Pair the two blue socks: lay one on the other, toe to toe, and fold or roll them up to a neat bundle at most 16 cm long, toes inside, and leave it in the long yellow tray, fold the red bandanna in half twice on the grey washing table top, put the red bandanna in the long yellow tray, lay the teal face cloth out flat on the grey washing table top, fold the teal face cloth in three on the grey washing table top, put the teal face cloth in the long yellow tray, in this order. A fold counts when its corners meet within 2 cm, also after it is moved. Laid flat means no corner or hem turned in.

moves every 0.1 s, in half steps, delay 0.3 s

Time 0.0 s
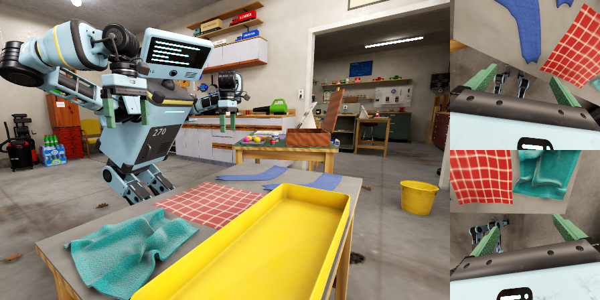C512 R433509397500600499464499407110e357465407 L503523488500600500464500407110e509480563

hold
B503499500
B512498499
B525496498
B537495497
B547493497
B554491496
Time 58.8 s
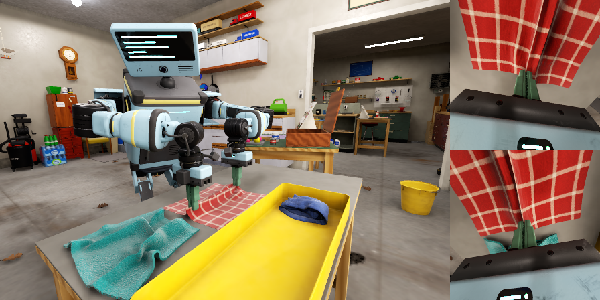C512 R476568393500600500582500443002e400505408 L510569442500600499418500557002e544510511

R539420465486502482500 L544420472488500482500
R548428462483502477500 L551428465483500475500e500450498
R554436457478502471500 L558438460480502469500
R557458455474502466500 L560458458477502464500
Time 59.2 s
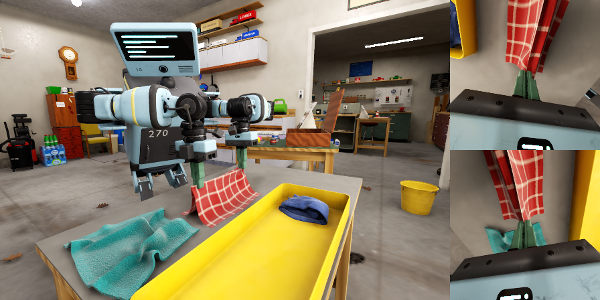C512 R482550389506600496582492443002e403496409 L516551438506600495418508557002e545501510

R552480457473502464500 L556480459475500464500
R532508470476500468500 L538508473478500469500
R510530487483500477500 L515530492485500478500
R481546509491500489500e454520483 L486544512492500487500
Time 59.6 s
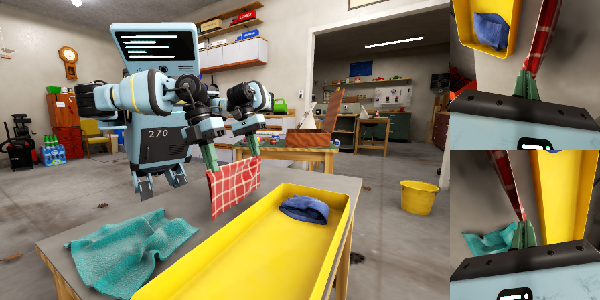C512 R493538380528594481577466446002e404492409 L528540429528594480423535554002e545493510

R460550527 L464550529
R444548537498502498500 L448550541e502518502
R436548541 L441550546500500498500
R433552545498500498500 L437552548499500496500
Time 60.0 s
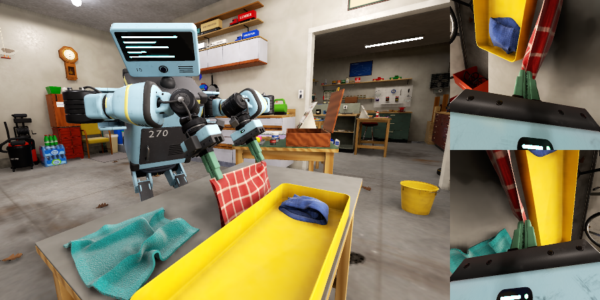C512 R494545380540587471571450450002e397496407 L529546429541586471430550550002e546495511

R433554545497500495500 L437556548499500496500
R433556543495500493500 L439556548497500494500
R435554543495500493500 L439556548495498491500
R438550542495500493500e439526504 L441552546495498491500e477532475
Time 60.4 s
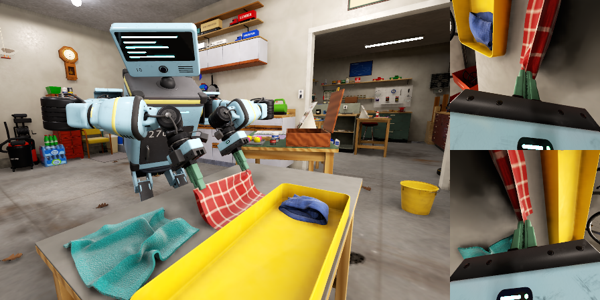C512 R483553388542586470570449450002e383500403 L518554437542585470431552550002e545500511

R440546540495500493500e443526506 L443546545497500494500
R442540538495502493500e447522507 L446540543497500494500
R446536537497502495500e450526509 L448538539497500494500
R453528532498500498500e458520508 L457530534
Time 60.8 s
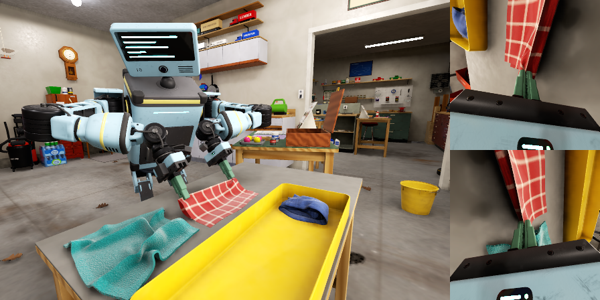C512 R468565398547582467567442453002e369506403 L503566447547581466434558547002e542507507

R460522525498500498510 L464522529500500498510
R471512518500500500508 L473514522500500500508e484510486
R480504515500500500517 L480504515500500500510e488494486
R484498514 L484498514e488488486
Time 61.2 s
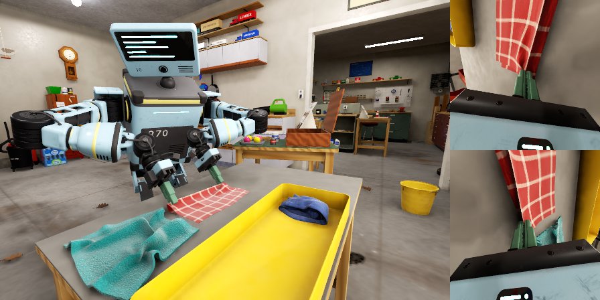C512 R458572406550579465564439454002e359511405 L493573454550579464436562546003e536513502

R484494514502500502513 L482494514502500502513e492484487
R477488517505500507500 L475492517505500507500e492476485
R473480520510502514503 L473484518512500514504e497466490
R481470520521508521500 L479472507523508521500e513460506
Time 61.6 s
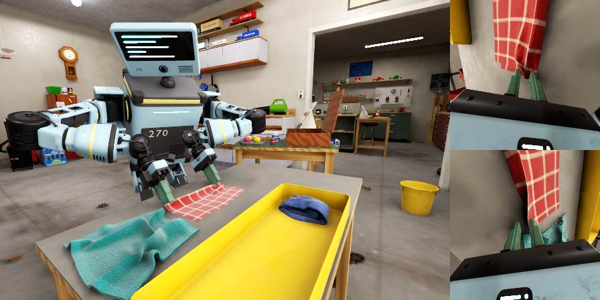C512 R453572408550579464564438455023e354512406 L489573458551578464436562545022e534513499

R495462522531520525506 L489464490532520529506
R515462526534536517500 L503462464537538525500
R530468528533554509508 L514468441536554515507
R538476530528564500500 L522476426533564509500
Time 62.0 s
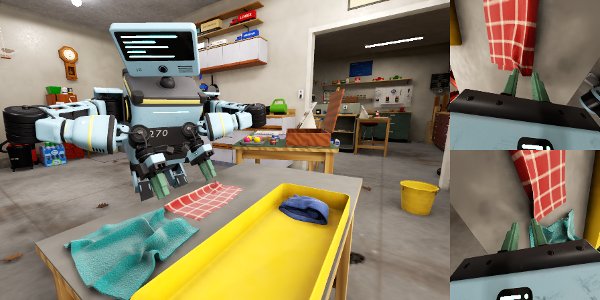C512 R449567412539588472568452445031e354507405 L484568460539588473432548555032e534507497

R543482528525568495506e565502497 L525482423529570508506e495466493
R543490528523568495500e563504501 L525488423525570510500e491474489
R543494528523566497503 L525492425521570509504e482490481
R542500530521566497500 L525500425519570511500e477506477
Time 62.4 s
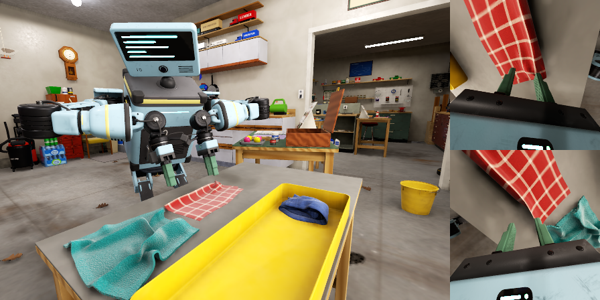C512 R455560419526595481540472413046e367505403 L488562447520597486458521588045e538499501

R543506528519568497500 L525504425516572512500e470514472
R541510528516568498500 L524510427514570514500e462518466
R539512528516566498500 L524514429512568516500
R533514525514556498500 L521514438508560513500e450534465
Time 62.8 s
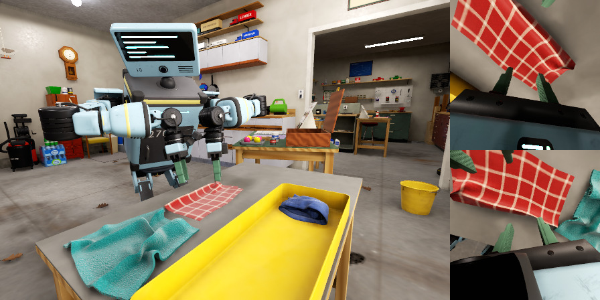C512 R464560425520597485491487401049e381507404 L493561430506600495507504600050e534496497

R524510515510540499500 L514510458505542509500e457530472
R515506510506524499500 L507508477503526505500
R505502505502512500500 L506504489502514502500
R502500500500504500500 L503502494
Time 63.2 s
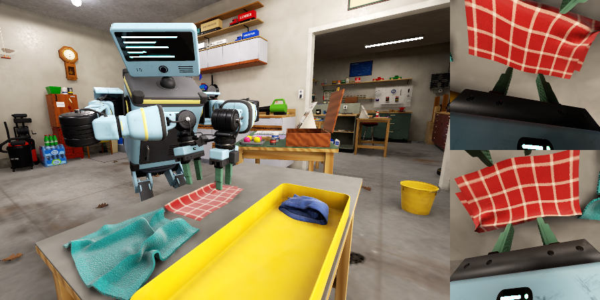C512 R472562431515598489449498414049e392511407 L498563416494600504551500586050e524501489

hold
R500500500
hold
hold
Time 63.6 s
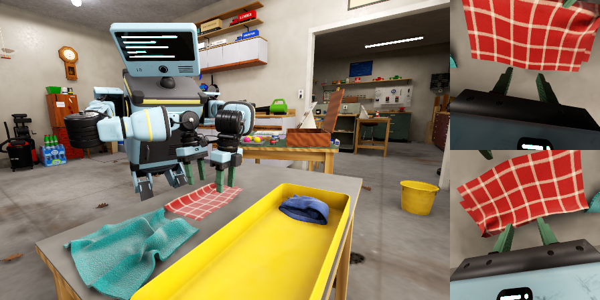C512 R473563432514599490442500419049e395512408 L499564414493600506558500581050e520503486

R495496493500488502500 L499498510500488498500
R490492486499474504496 L495494523500472498496
R483486475497456508500 L490488541501452496500
R476482466497438510494 L486486555503434494492
R471482460498428512500 L483488562503424494500e546490535
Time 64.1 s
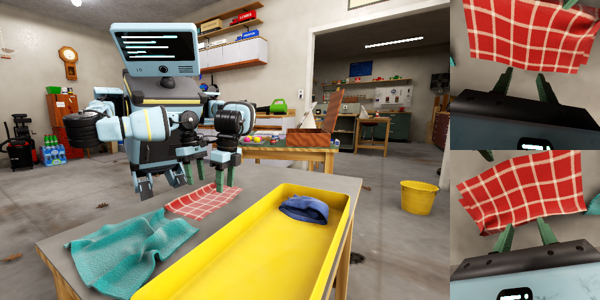C512 R473562431513599490447499415049e394512407 L499564415494600505553499585050e521504486

R470486457498424512497e471472490 L481492566503418494497e543490538
R470492457498422512500 L482498568503416496500e539494536
R470496457499422510500 L482504568501416496500
R468504457501422510500 L482510568501416496500
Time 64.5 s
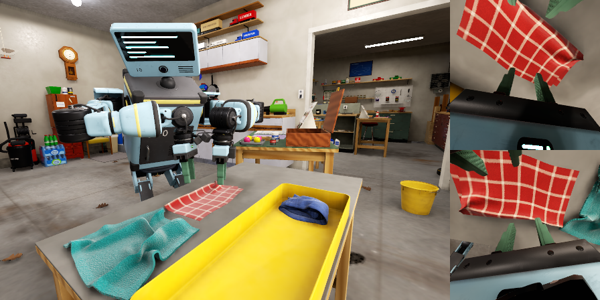C512 R467559423510599494491495401038e389508405 L495561427496600503506497600038e530502493

R469510459501420508500 L482516568501416496500
R471514460503424508500 L483520564501418496500
R473516464503430506500e482496498 L483522560501426496500e517510523
R480514473501448504500 L490518545500446498500
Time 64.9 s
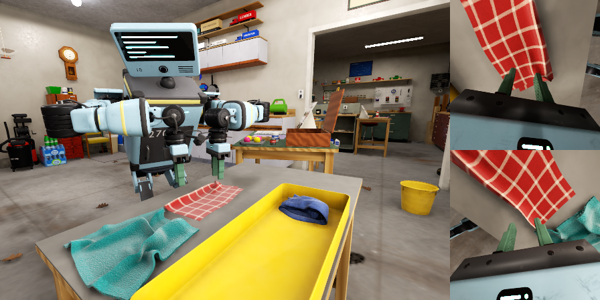C512 R461558414504600497548496412038e383505404 L491562442498600501446498584038e538502502

R486508482500466502500 L492510527500464500500
R493504491500484502500 L496506514502482500500
R499502496500494502500 L499502504502492500500
L500502502
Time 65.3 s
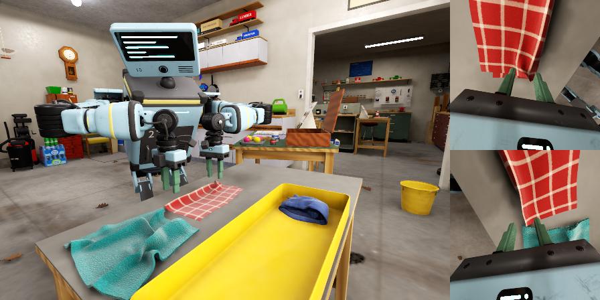C512 R456561407501600500582500443038e379504403 L488566453500600500413501550038e542505507

R500500500
hold
hold
L498518500500500500512
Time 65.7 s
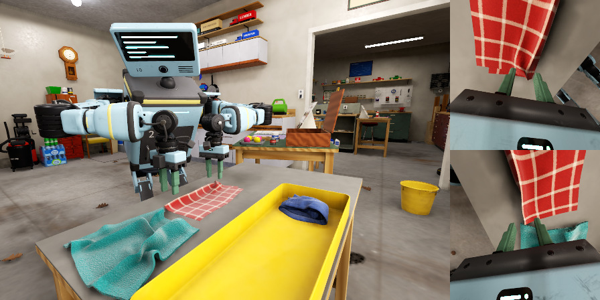C512 R455562406499600500585500447038e379505403 L488567454500600500410500544038e543506508

L498536500498498500500
L498542500
L500534500500498498500
L498524500
L500514498
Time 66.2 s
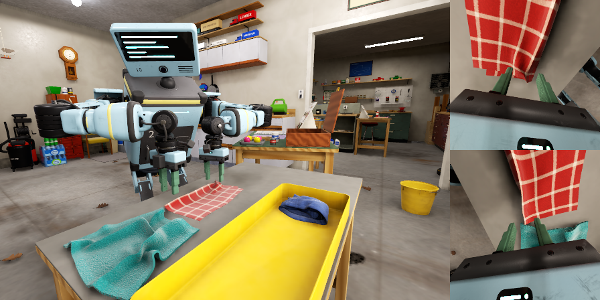C512 R455562406500600500585500447038e379505403 L488571454500600500410500544050e542508508

hold
hold
hold
hold
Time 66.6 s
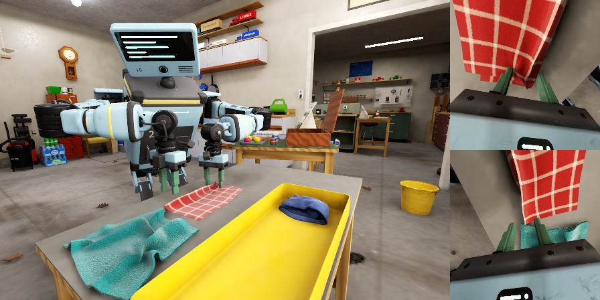C512 R455562406500600500585500447038e379505403 L487576454501600500410501543050e542511507

L500504500500500500490
L500504502
L497504506500500500490
L493504509500500500490
L492504511500500500490
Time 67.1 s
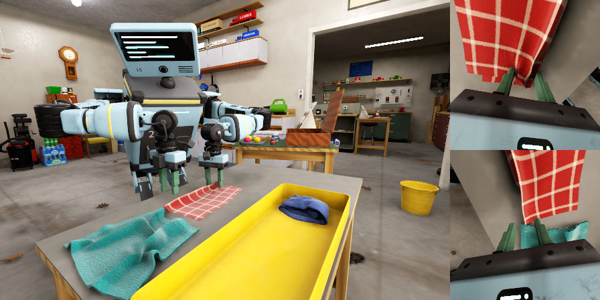C512 R455562406500600500585500447038e379505403 L487576454501600500410501543040e542511507

L490504511500500500490
L490504511502500500490
L491504509502500502490
L493504509500500502493
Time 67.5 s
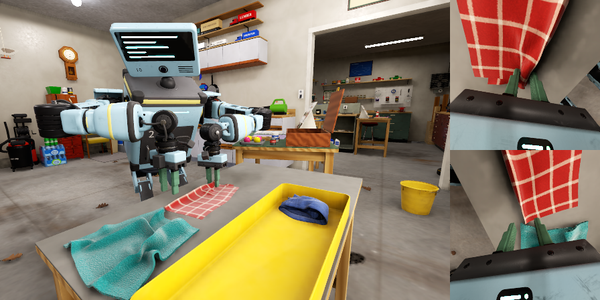C512 R455562406500600500585500447038e379505403 L486576455501600499410502543023e542511507

L492504511500500500494
L490504511
L493504509
L495504505
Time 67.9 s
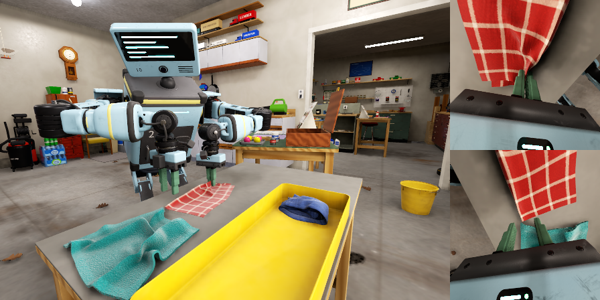C512 R455562406500600500585500447038e379505403 L484576457501600499410501543003e542511507

hold
hold
hold
R513500508502496500497 L500504502497500492496
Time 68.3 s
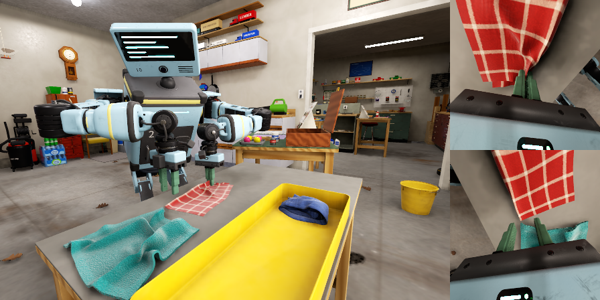C512 R455562406500600500585500447038e379505403 L483576458502600499410502543003e541512507

R530500516504494499496 L500502502491500481500
R554498530508490499500 L500500502483500463500
R573496541510488499497 L502498502475500448508
R584496546510486499500e584500520 L502498502472500442500
R588496549512484498497e587498526 L500496502474500444508e429478431
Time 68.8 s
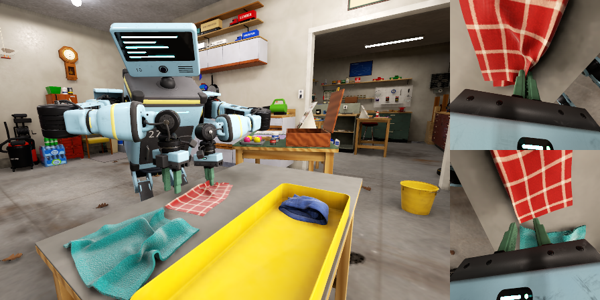C512 R458562408500600501586501449034e381505404 L483576458508600496410509543003e540511505

R592496551512484498500 L500496500478500455500e430466438
R588498553510484497497 L502498500486500470500e446466456
R575500559510484497500 L502498500492498485500
R562502565511484495497
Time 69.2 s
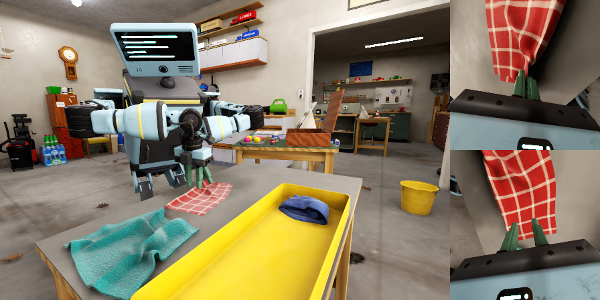C512 R475561418500600510591505458028e399505408 L483575459546586478422551537003e529507493

R546506575511482493500 L500500500500500500500
R535506584509482491497 L500500500
R528508587509482493500
R526510586509482493497e525510522
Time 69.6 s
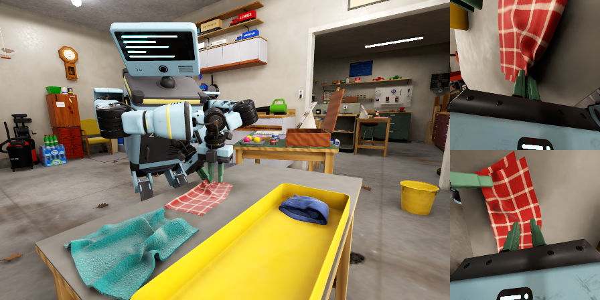C512 R492561431499598519595506470022e415507416 L483574459558577473430564533003e521503487

R521514580509486493500
R514518571507488495497
R508522556505492497500
R502526541502496498497
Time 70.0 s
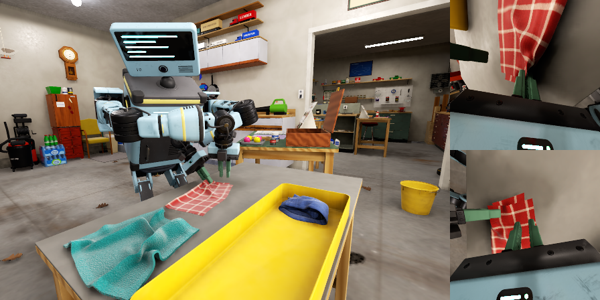C512 R499563449501597526599503484016e422510422 L483574459558577473430564533003e521503487

R498522526
R498514514500500500497
R499508506
R500504502500500500497
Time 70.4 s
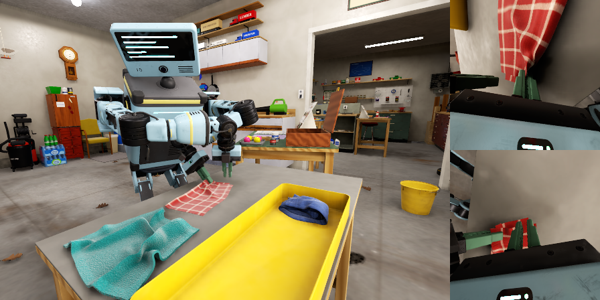C512 R501567462502596529600501491010e425515425 L483574459558577473430564533003e521503487

hold
hold
R498504500
R498510500
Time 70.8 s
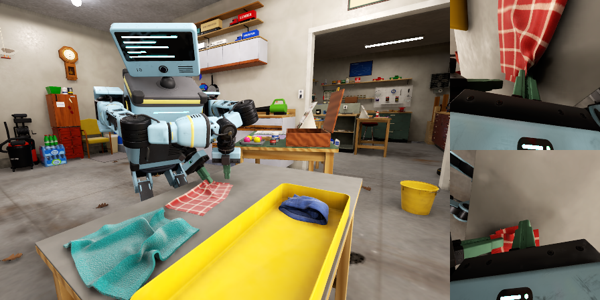C512 R500569464502596529600501491000e425516426 L483574459558577473430564533003e521503487

R498516500
R498520500
R500520500
R500516500
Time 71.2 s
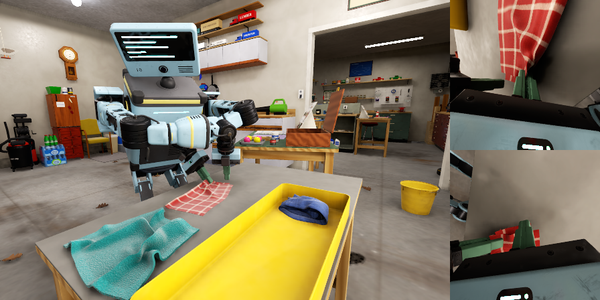C512 R500571464502596529600501491000e425516426 L483574459558577473430564533003e521503487

R500510500
R500506500
hold
hold
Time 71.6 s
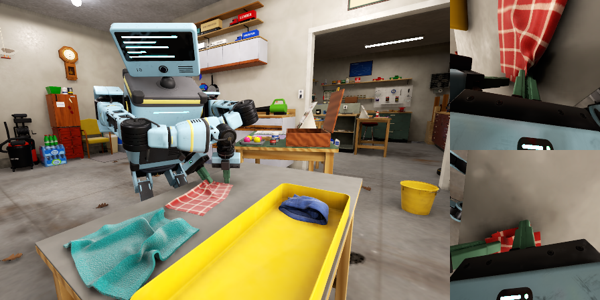C512 R500574464502596529600501491000e425519426 L483574459558577473430564533003e521503487

hold
R500508500
hold
hold
R500510502
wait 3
L500500498500500500509
hold
L500500502e496492497
R500508500 L497500506e495486495
L495500505e491484493
R500510502 L493500507e487482490
